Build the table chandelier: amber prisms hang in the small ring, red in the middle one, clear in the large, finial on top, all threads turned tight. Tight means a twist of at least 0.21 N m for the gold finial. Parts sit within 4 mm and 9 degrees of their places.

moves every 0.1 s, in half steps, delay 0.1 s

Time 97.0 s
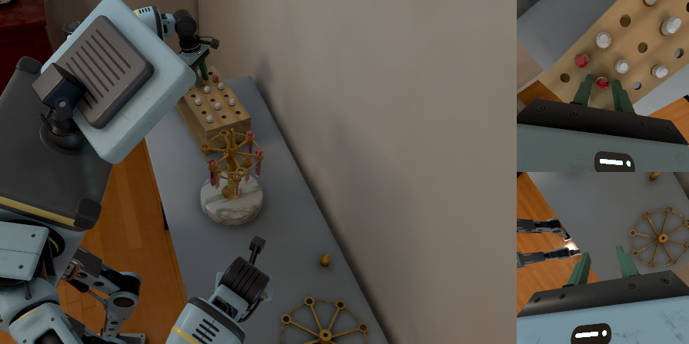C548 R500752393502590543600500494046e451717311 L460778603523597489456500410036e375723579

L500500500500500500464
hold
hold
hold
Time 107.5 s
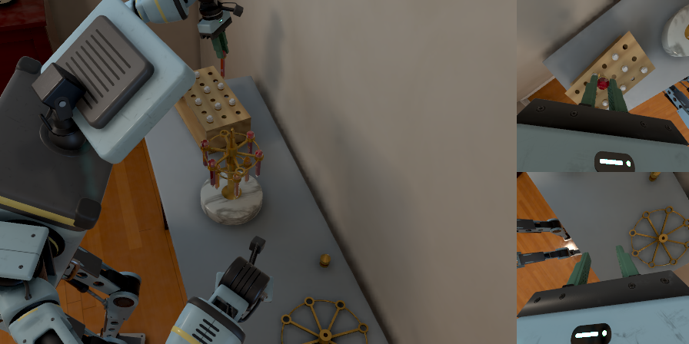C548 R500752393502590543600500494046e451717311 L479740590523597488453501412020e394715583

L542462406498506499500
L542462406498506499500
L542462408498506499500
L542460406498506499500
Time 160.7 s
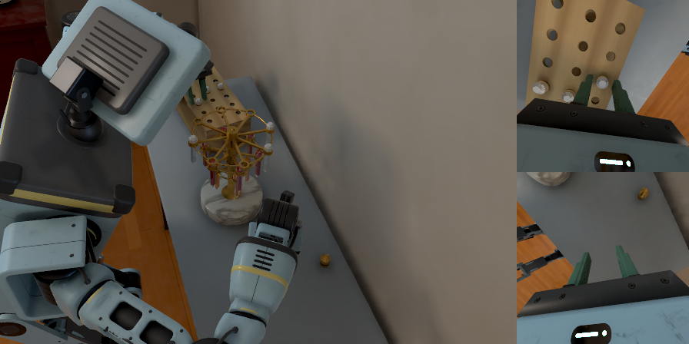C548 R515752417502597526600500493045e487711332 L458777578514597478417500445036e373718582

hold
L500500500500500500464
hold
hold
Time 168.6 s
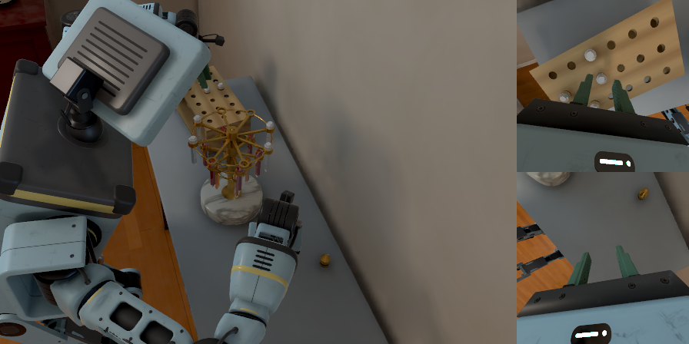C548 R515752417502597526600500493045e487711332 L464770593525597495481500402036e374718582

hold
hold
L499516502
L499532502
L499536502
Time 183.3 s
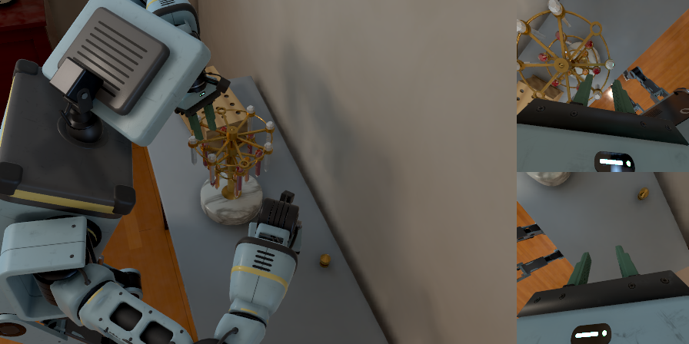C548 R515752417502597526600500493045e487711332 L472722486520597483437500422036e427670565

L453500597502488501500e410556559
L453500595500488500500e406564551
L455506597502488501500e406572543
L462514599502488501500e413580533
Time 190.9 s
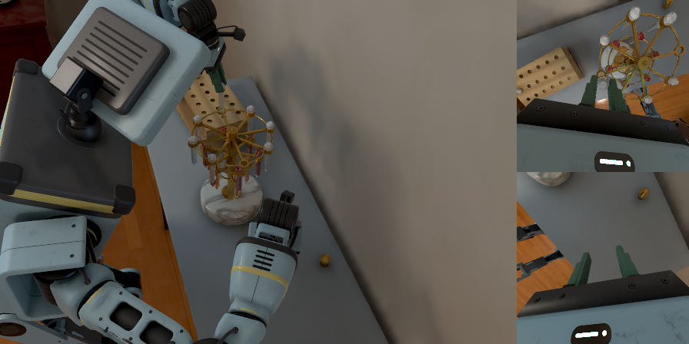C548 R515752417502597526600500493045e487711332 L480721524525597496481501402020e411683577

L498574499
L498558499e499530510
L500538500500500500513e503520505
L500518500
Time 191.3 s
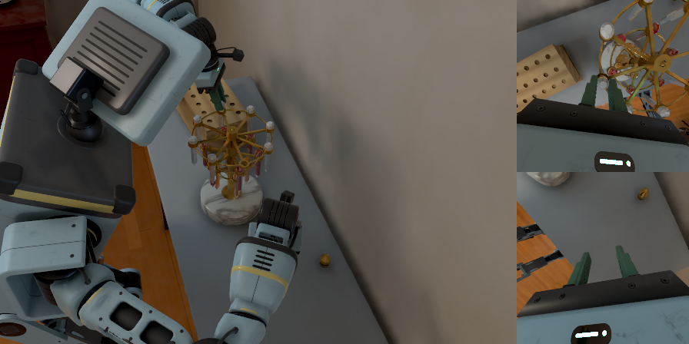C548 R515752417502597526600500493045e487711332 L480735524525597495481500402020e410689580

hold
hold
hold
hold
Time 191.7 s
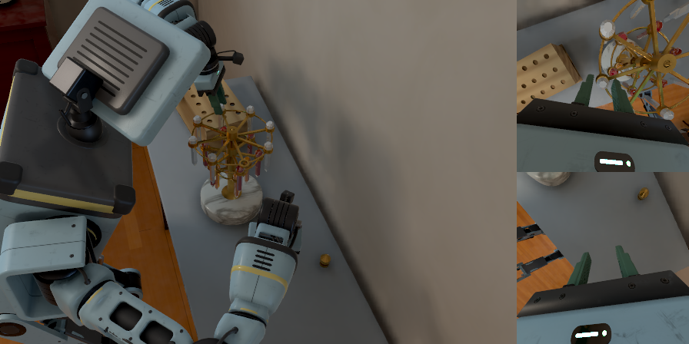C548 R515752417502597526600500493045e487711332 L480736524525597495481500402033e410690580

hold
L497478503500500500503
L493458510
L480468534499500498500
L464490558499500496500
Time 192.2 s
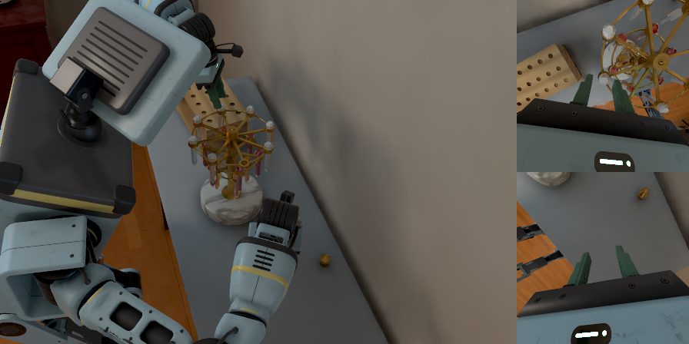C548 R515752417502597526600500493045e487711332 L479730525526596495481500402036e409689580

L456506579500500494500
L459516588498500493500
L467530590498500493500
L475540593500500494500
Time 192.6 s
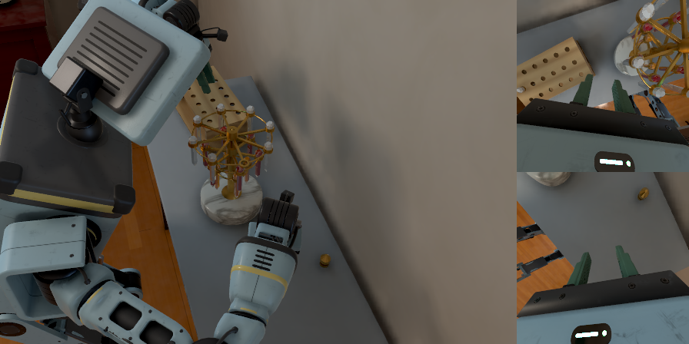C548 R515752417502597526600500493045e487711332 L471732541530595494480500402036e391701584

L477542591502500494500
L477544591501500496500
L480546590499498496500e441546487
L480546590500498494500
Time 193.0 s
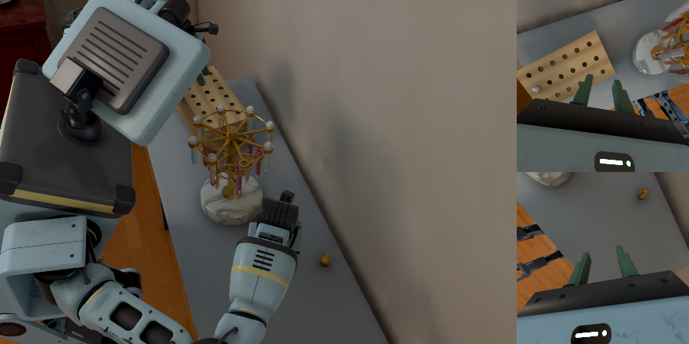C548 R515752417502597526600500493045e487711332 L465742563535594493480500402036e376716583

L479544592500500494500
L480544590500500494500
L480544590500500494500
L480544590500500494500
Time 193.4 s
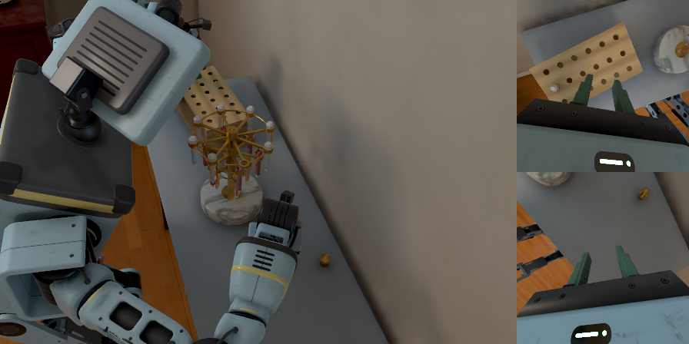C548 R515752417502597526600500493045e487711332 L461752583539592492480499402036e366724579

L480544590500500494500e483508493
L480544588500498494500
L481542586502498494500
L483540578502500494500
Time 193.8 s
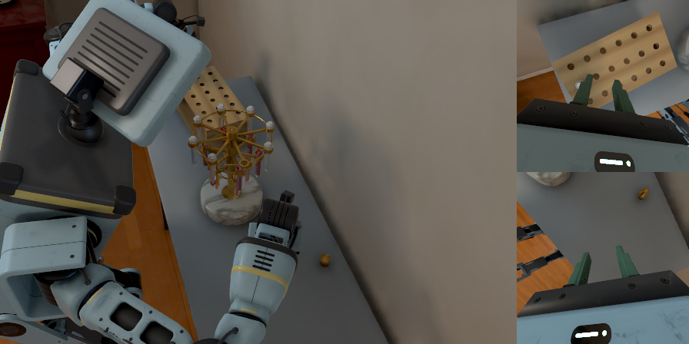C548 R515752417502597526600500493045e487712332 L456762603544589491481499402036e362727578

L487540552
L495536526501500498500
L500520508
L499506502
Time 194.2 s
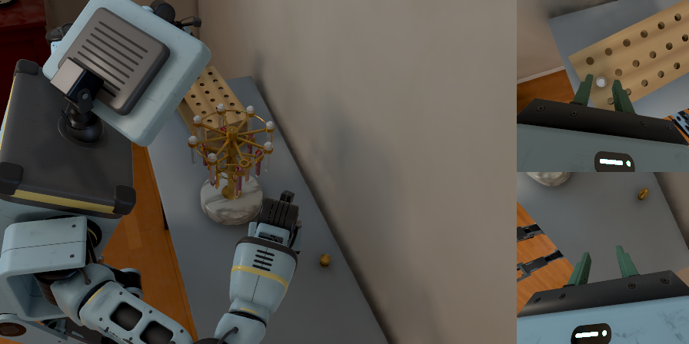C548 R515752417502597526600500493045e487712332 L454769613546588491480500402036e363728578

hold
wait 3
L501500498
hold
hold
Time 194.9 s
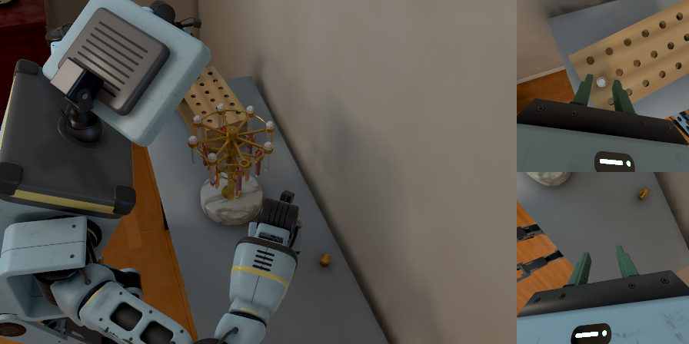C548 R515752417502597526600500493045e487712332 L454770613546588491480500402036e363728578

hold
L502516499
L502532499
L502534499
L500526500
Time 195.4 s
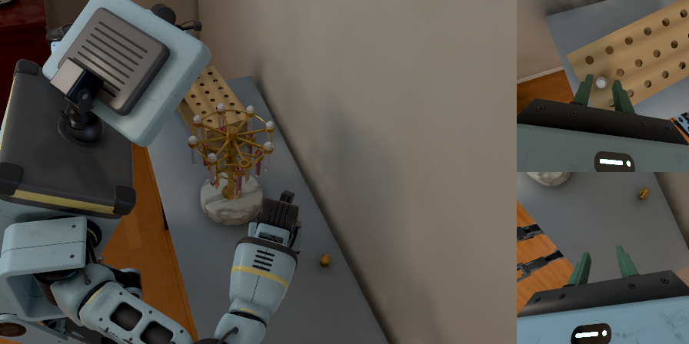C548 R515752417502597526600500493045e487712332 L454774613546588491480500402036e363728577

L500514500
hold
hold
L500500500500500500464
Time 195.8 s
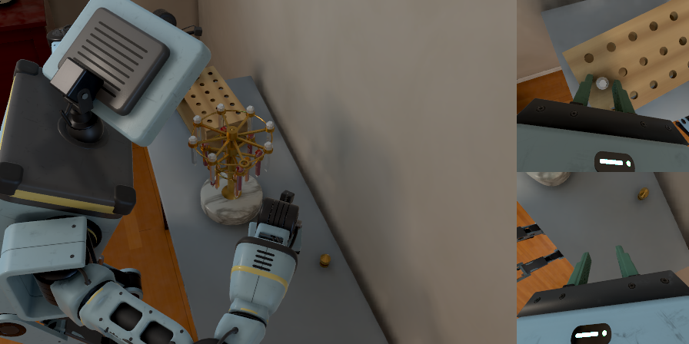C548 R515752417502597526600500493045e487712332 L455777613546588491480500402036e363729577

hold
hold
hold
L500496500
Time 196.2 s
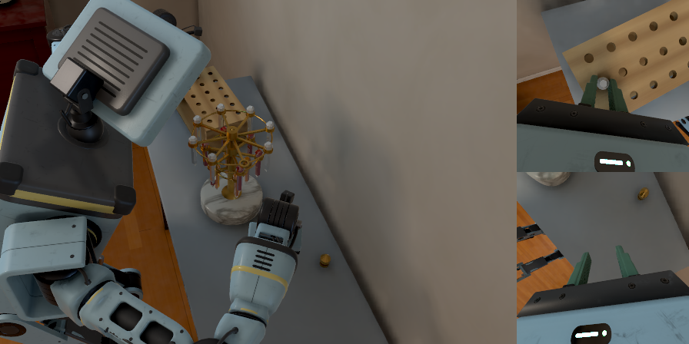C548 R515752417502597526600500493045e487712332 L455777613546588491480500402020e363729577

L500476500
L502450501
L502424501e507482506
L502404499
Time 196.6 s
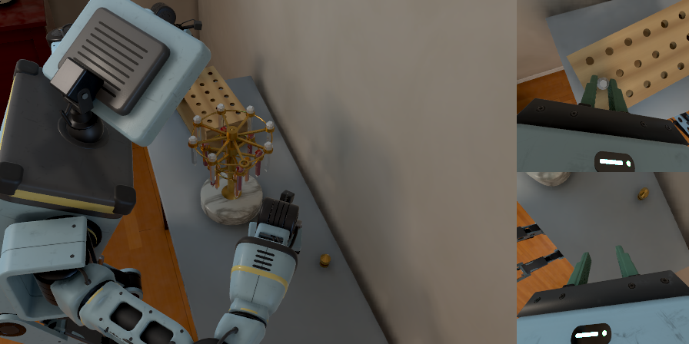C548 R515752417502597526600500493045e487712332 L455770613546588491481500402020e363728578

L505396491
L509400482
L523418457500506500500
L537434432500510500500
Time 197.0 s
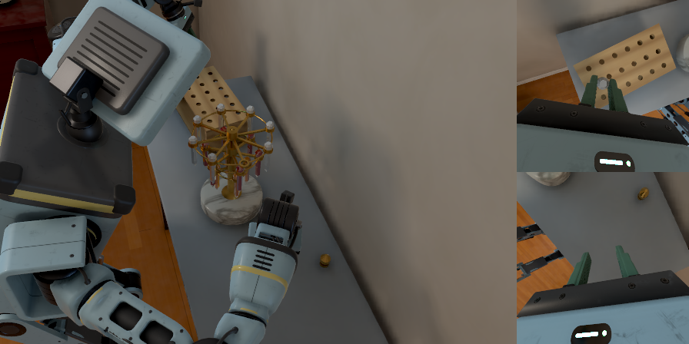C548 R515752417502597526600500493045e487711332 L456748610546588491480500402020e366724579

L543444419500510500500
L544450413498510499500
L546452414498512499500
L546452415498512499500
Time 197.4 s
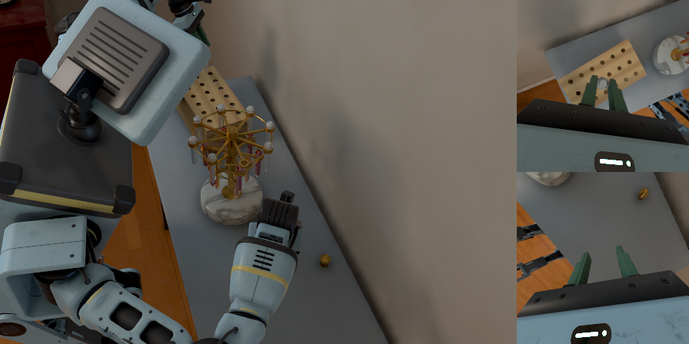C548 R515752417502597526600500493045e487711332 L465736592545588487472500404020e371720581

L546450414500510500500
L544450413500510500500
L544450413498512499500
L544450415498510499500
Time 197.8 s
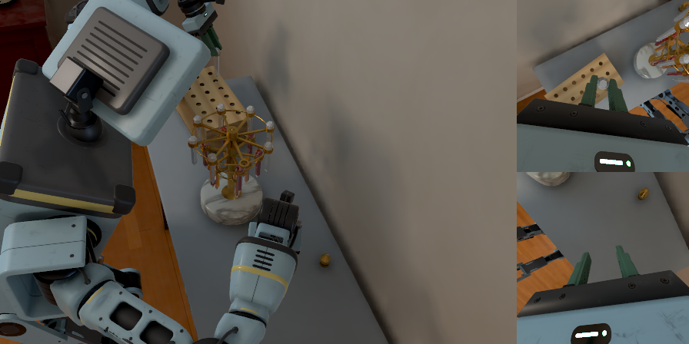C548 R515752417502597526600500493045e487711332 L475725572543589484465500407020e380711584

L544452415500510500500
L544452415501510498500e557448496
L545452411499510498500e560452493
L543454410498512499500
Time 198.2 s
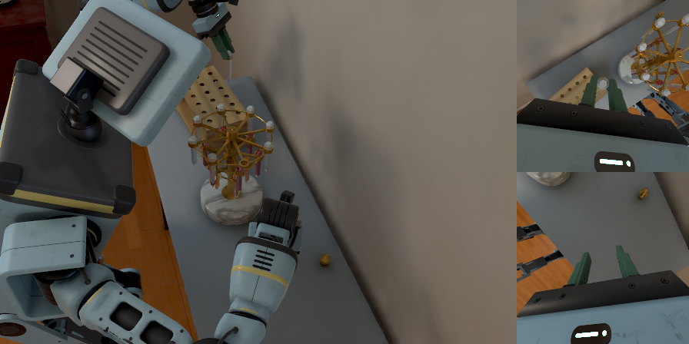C548 R515752417502597526600500493045e487712332 L485714553542589481458500409020e392699584

L538458407500512500500
L531468401500510500500
L524478397498510499500
L516486394499512498500
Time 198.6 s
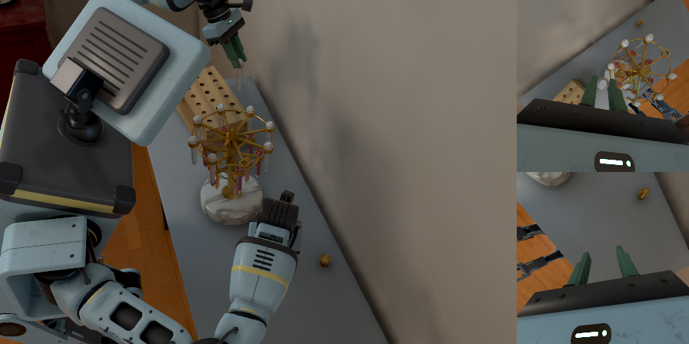C548 R515752417502597526600500493045e487711332 L493706532540589477450500413020e405687580

L511494393501512498500e549466475
L507500392500510500500e554470472
L506502393498510501500
L506502393498512499500
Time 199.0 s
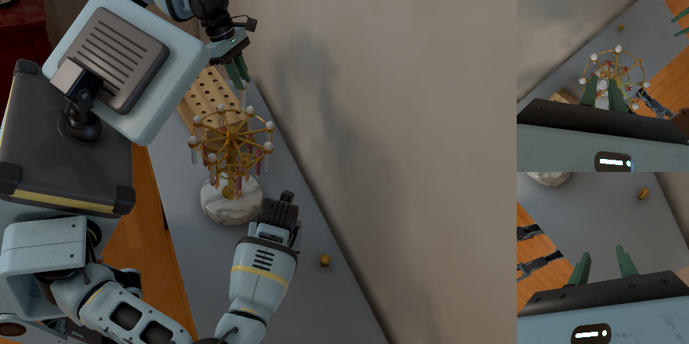C548 R515752417502597526600500493045e487711332 L494705511539589474444501417020e417678574

L507502392500512500500
L507502392500510500500
L505504397498510499500e555472449
L505510412498510499500e548484456
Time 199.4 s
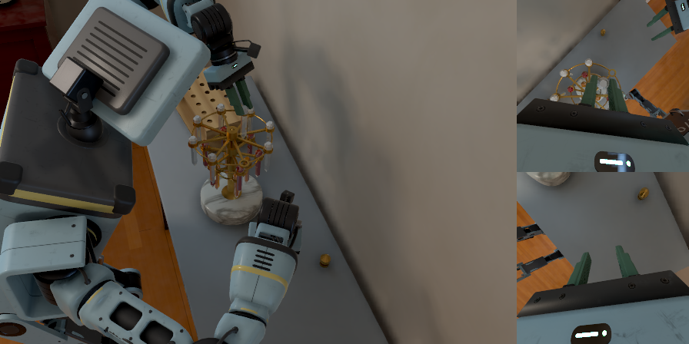C548 R515752417502597526600500493045e487711332 L496706484536589471437500422020e429669563

L504522445
L501528475
L500518494
hold
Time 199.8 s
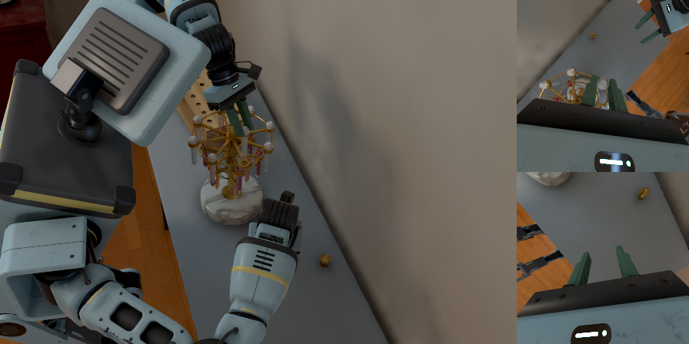C548 R515752417502597526600500493045e487712332 L497711473535588469434500425020e436667556

hold
hold
L501512502
L501528504
L501550502
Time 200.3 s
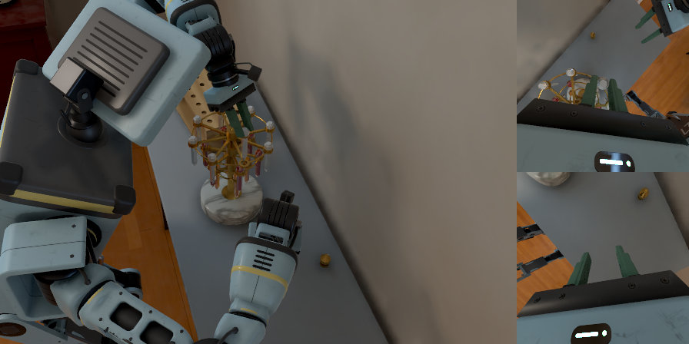C548 R515752417502597526600500493045e487711332 L497711473535588469434500425020e437667556

L500566500
L500576500e517528507
L500578500e519532508
L498564499
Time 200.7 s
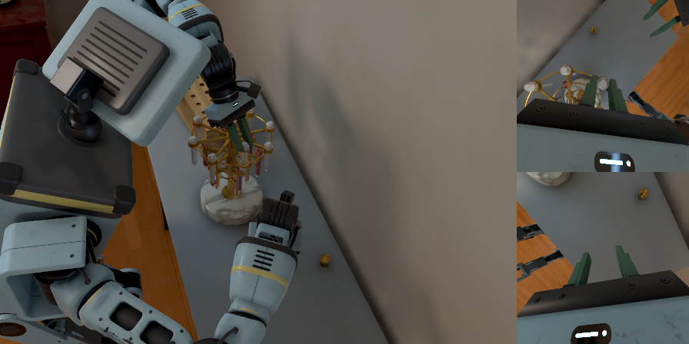C548 R515752417502597526600500493045e487711332 L497726474535588469434500425020e439672558

L498542499500500500513
L498518499
L498504499
hold
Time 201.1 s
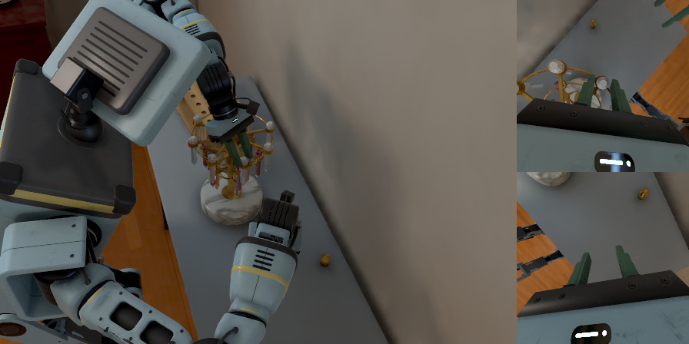C548 R515752417502597526600500493045e487711332 L497736474535588469434500425033e441675558

hold
hold
hold
hold
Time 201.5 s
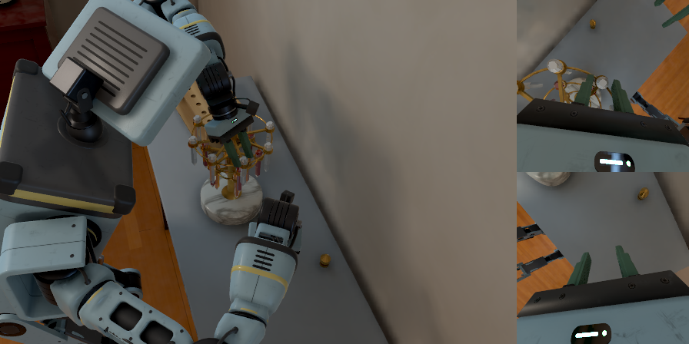C548 R515752417502597526600500493045e487711332 L497736474535588469434500425033e441675558

L502482501
L502462501
L500446500
L498442499
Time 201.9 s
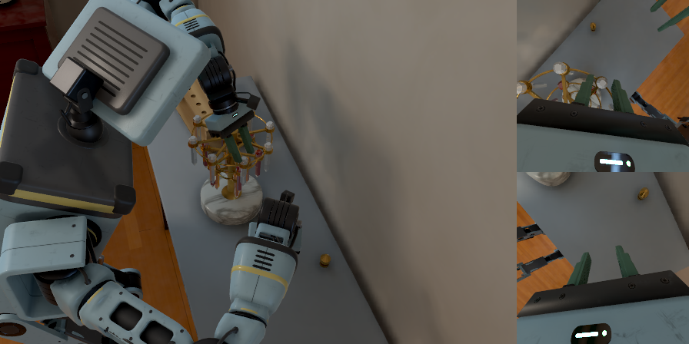C548 R515752417502597526600500493045e487711332 L497730474535588469434500425033e440673558

L500448500
L500462500
L500480500
L500494500
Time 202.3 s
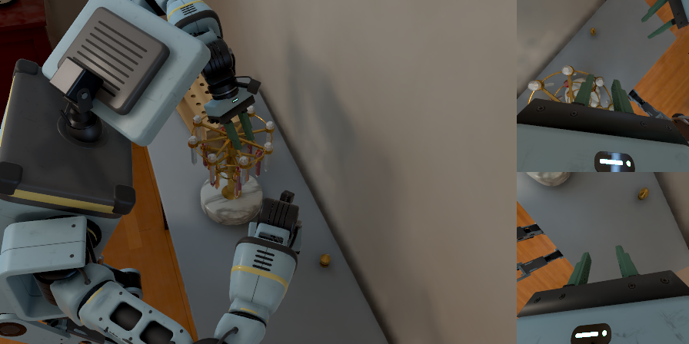C548 R515752417502597526600500493045e487711332 L497720474535588469434500425033e438669557

hold
hold
B500500504
B499500516
B498501533
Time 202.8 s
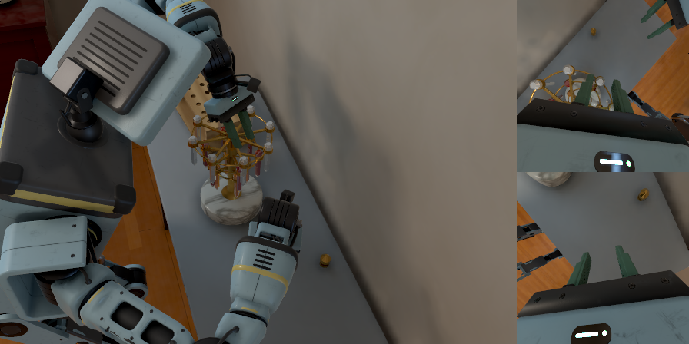C548 R515752418502597526600500494045e487711333 L496720475535588469435500424033e437669557

B496501548
B496501559
B496501565
B496501565
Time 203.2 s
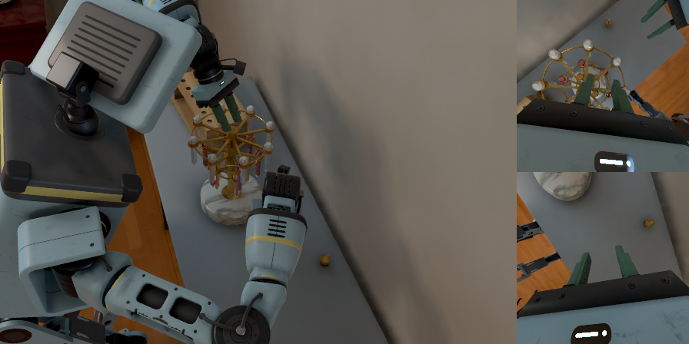C548 R515752438498597526600500510045e499711347 L487720491540588475448500415033e419669563

B496501560
B496500551
B497500537
B499500521
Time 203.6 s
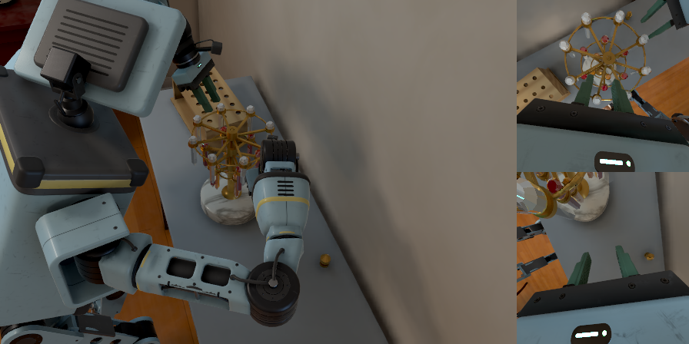C548 R511752460493597525596500527045e512711369 L474720507544588482463500407033e393669566

hold
hold
hold
hold
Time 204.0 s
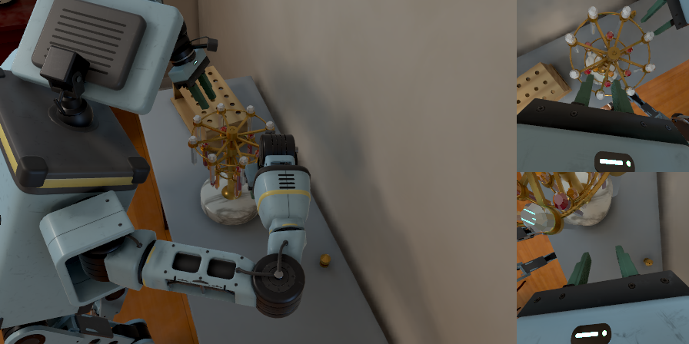C548 R510752463493597525596500529045e514711373 L473720509544588483465500406033e388669566

hold
hold
R509508497498510501503 L483502522
R521516494498520501500 L464502546
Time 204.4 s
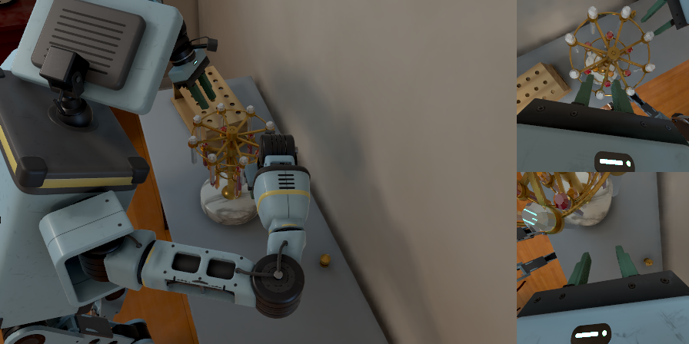C548 R511752463493597525596500528045e514711373 L473720510544588484465500406033e388669566

R528522490495528503500 L447502566499500502500
R535526487493532502500 L438504578501500502500
R539530487493536502500 L433506585e410548530
R537530486493538502500 L433504585501500502500e412554524
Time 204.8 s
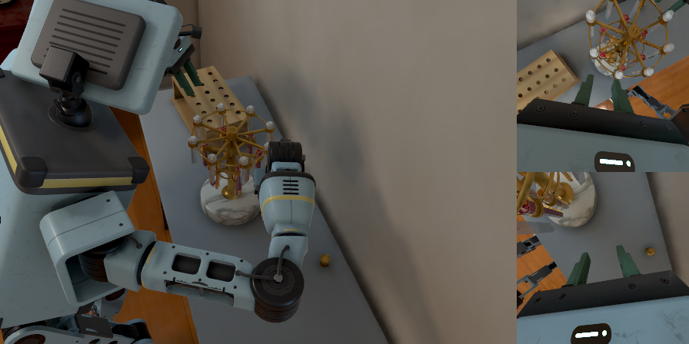C548 R517758460496597522600503506048e514713372 L460720525543589484465500406033e373675572

R539530487493538502500 L433504585e412552516
R537530486495536503500 L434504583501500502500e419548507
R537528486495536503500 L435504581503500503500e424550503
R537530486493536502500 L438506578
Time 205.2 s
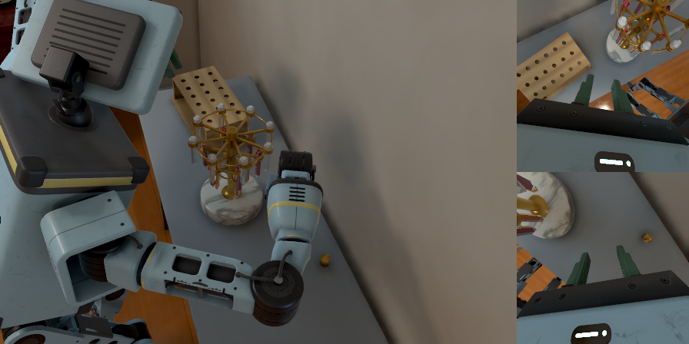C548 R526764457500598518597505477048e514715371 L446721544542589484465500406033e353687576

R539530487493536502500 L449504566
R537530486493538504500 L465502548
R537530486493538504500 L483502524
R538530484493536502500e500502506 L494500507501498502500
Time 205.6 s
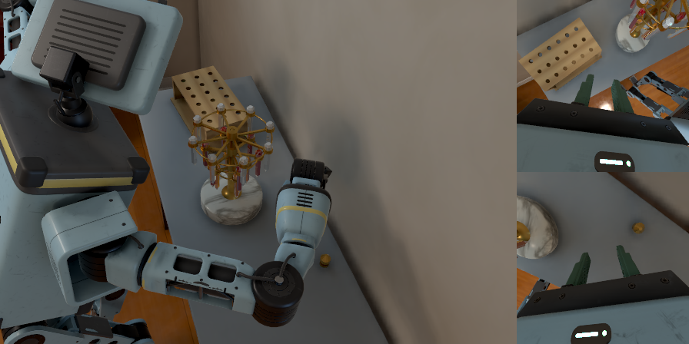C548 R534771454501599513586505450048e514717372 L436722556542590484465500406033e340696576

R538530484495536503500
R537528486495536503500
R536530485493536502500
R537528488493536502500
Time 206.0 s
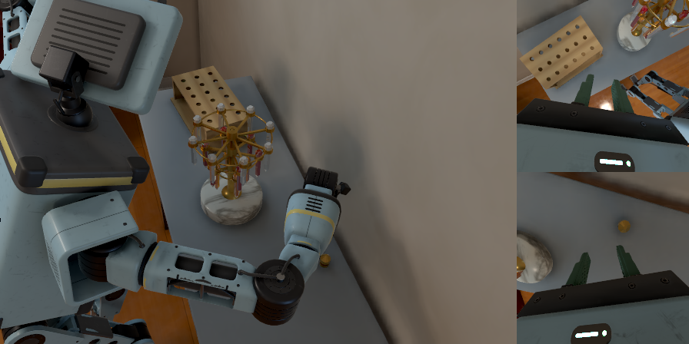C548 R543778451502600508569505427048e514719374 L435722556541590485466500406033e340696576

R537530486493536502500
R536530485493536502500
R533528487493536502500
R531528488495534503500
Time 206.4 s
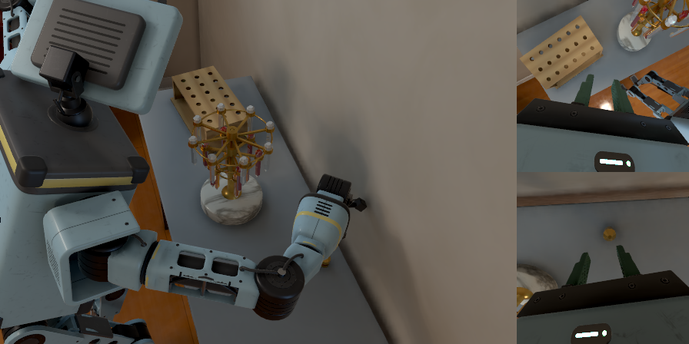C548 R551784447501600502546502411048e514722378 L436722556541590485466500406033e340696576

R521532492498522501500
R512532495498510499500e501508511
R505518497
hold
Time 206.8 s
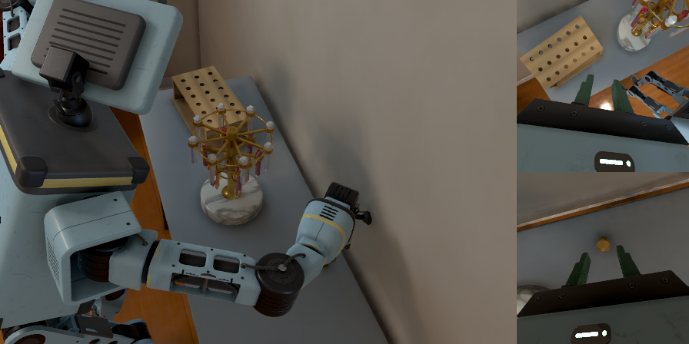C548 R555791446500600500532500405048e514724382 L436722556541590485466500406033e340696576

hold
hold
R499514502
R499530502
R498538499
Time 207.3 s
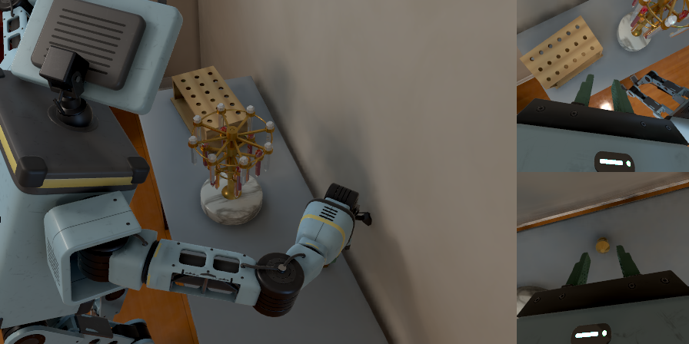C548 R555792446500600500532500405048e514725382 L436722556541590485466500406033e340696576

R500538500
R500530500
R498522499
R500512500
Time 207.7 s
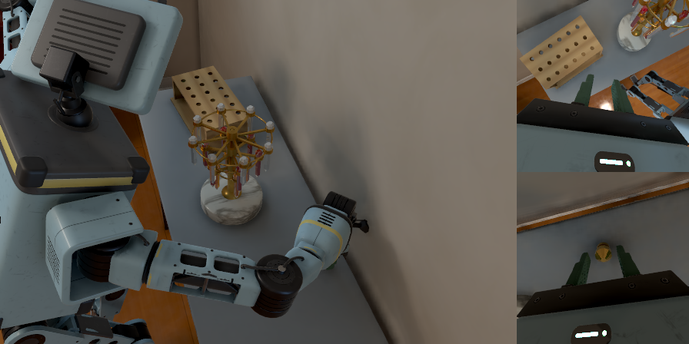C548 R555800446500600500532500405048e514728383 L436722556541590485466500406033e340696576

hold
hold
R500500500500502500460
R500500500500502500460
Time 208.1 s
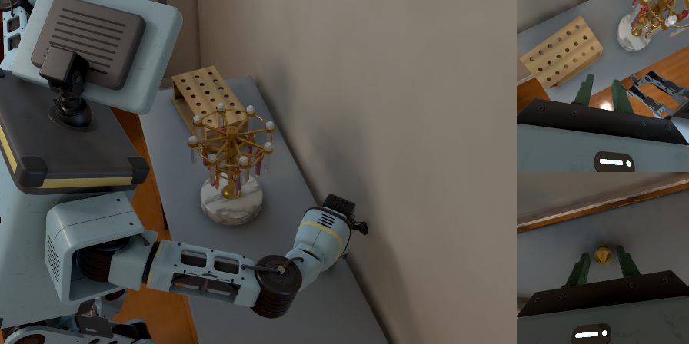C548 R555801446500600500533500405048e514729383 L436722556541590485466500406033e340696576

R500500500500500500460
R500500500500500500467
hold
hold
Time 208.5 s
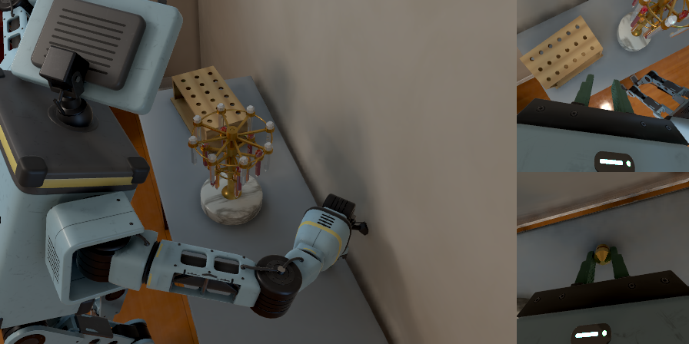C548 R555801446500600500532500405028e514729383 L436722556541590485466500406033e340696576

R500496500
R499476502
R497450503500498500500
R488432511500486500500e506464493
R480424519500476500500
